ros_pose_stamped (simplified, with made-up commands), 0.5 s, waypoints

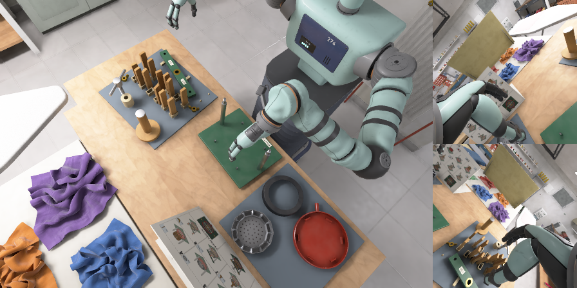R 419 -318 350, -1 1 -100, 100 4 -1, 65, tips 13 0 105, 20 76 106, 5 79 105. L 545 115 279, 0 1 -100, -100 2 0, 65, tips 13 0 105, 20 -76 106, 5 -79 105. Base. Camera 800 266 952, -28 -28 -92, -77 64 4
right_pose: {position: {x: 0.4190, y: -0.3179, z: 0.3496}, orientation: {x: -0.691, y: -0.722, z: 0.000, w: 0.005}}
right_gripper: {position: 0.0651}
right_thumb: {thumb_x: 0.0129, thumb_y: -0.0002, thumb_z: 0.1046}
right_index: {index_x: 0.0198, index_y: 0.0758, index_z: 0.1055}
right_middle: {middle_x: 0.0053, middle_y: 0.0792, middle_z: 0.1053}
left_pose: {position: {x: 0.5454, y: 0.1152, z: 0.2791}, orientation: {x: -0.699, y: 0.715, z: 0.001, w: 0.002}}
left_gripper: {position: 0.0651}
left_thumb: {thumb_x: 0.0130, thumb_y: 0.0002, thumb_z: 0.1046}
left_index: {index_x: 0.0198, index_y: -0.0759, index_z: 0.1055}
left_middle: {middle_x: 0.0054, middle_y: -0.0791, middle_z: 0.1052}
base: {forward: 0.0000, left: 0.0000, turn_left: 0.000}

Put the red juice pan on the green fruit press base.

right_pose: {position: {x: 0.4994, y: -0.4015, z: 0.3222}, orientation: {x: -0.626, y: -0.780, z: 0.001, w: 0.000}}
right_gripper: {position: 0.0363}
right_thumb: {thumb_x: 0.0128, thumb_y: 0.0145, thumb_z: 0.1046}
right_index: {index_x: 0.0198, index_y: 0.0614, index_z: 0.1056}
right_middle: {middle_x: 0.0052, middle_y: 0.0636, middle_z: 0.1054}
left_pose: {position: {x: 0.5066, y: 0.2352, z: 0.2762}, orientation: {x: -0.660, y: 0.752, z: -0.001, w: -0.003}}
left_gripper: {position: 0.0323}
left_thumb: {thumb_x: 0.0129, thumb_y: -0.0174, thumb_z: 0.1036}
left_index: {index_x: 0.0198, index_y: -0.0644, index_z: 0.1046}
left_middle: {middle_x: 0.0054, middle_y: -0.0655, middle_z: 0.1044}
base: {forward: 0.0000, left: 0.0002, turn_left: 0.000}
